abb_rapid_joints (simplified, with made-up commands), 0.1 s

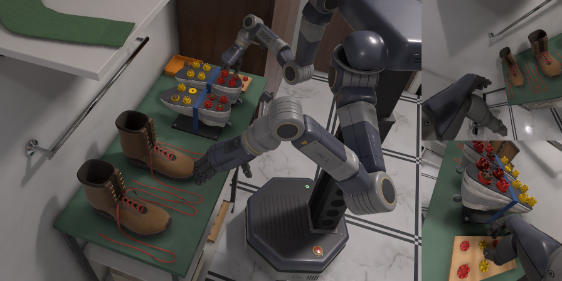R joints -19 10 74 91 27 -95 -90, 364 -344 67, -1 0 -100, 79 61 -1, 30, tips 15 25 124, 24 69 125, 6 69 125, -10 40 66, -21 39 59. L joints 89 70 -51 105 74 -94 3, 404 441 410, 0 0 -100, -100 0 0, 96, tips 15 12 123, 21 -106 124, 4 -106 125, -13 -107 122, -28 -104 102. Torso joints 709. Base. Camera 426 972 1144, 1 -65 -76, -100 -3 1
T_ROB_R: MoveAbsJ [-18.5,10.0,73.8,91.5,27.2,-95.4,-90.1], v10, fine, tool0;
T_ROB_R: g_MoveTo 29.5;
T_ROB_R: Set_thumb [15.0,24.7,123.9];
T_ROB_R: Set_index [24.1,69.4,125.4];
T_ROB_R: Set_middle [5.9,69.1,125.3];
T_ROB_R: Set_ring [-9.8,40.0,65.8];
T_ROB_R: Set_little [-21.4,39.4,59.4];
T_ROB_L: MoveAbsJ [89.3,70.3,-50.8,105.1,74.5,-94.5,2.7], v10, fine, tool0;
T_ROB_L: g_MoveTo 96.0;
T_ROB_L: Set_thumb [15.1,12.0,123.1];
T_ROB_L: Set_index [21.1,-105.7,124.2];
T_ROB_L: Set_middle [4.0,-106.2,125.3];
T_ROB_L: Set_ring [-12.5,-106.9,121.5];
T_ROB_L: Set_little [-28.1,-104.4,102.2];
Set_torso [708.9];
Set_base [0.0,0.0,0.0];

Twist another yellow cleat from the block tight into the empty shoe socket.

T_ROB_R: MoveAbsJ [-19.1,9.1,73.9,89.3,28.0,-92.9,-90.8], v100, fine, tool0;
T_ROB_R: g_MoveTo 29.4;
T_ROB_R: Set_thumb [15.1,24.5,123.9];
T_ROB_R: Set_index [24.0,69.5,125.4];
T_ROB_R: Set_middle [5.9,68.3,125.3];
T_ROB_R: Set_ring [-9.8,40.0,65.9];
T_ROB_R: Set_little [-20.9,39.1,59.3];
Set_base [0.1,0.1,0.0];
